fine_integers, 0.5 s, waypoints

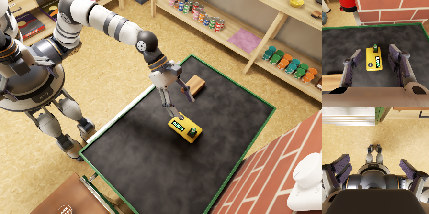R 281 -14 206, 0 0 -100, 0 -100 0, 120. L 639 275 150, 75 -5 -66, -6 -100 0, 70. Camera 786 -44 720, -30 40 -87, 75 66 5
28088,-1411,20614,-31409,-4,-11,11996,63911,27488,15007,28310,-904,12921,7042

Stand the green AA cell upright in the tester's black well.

done
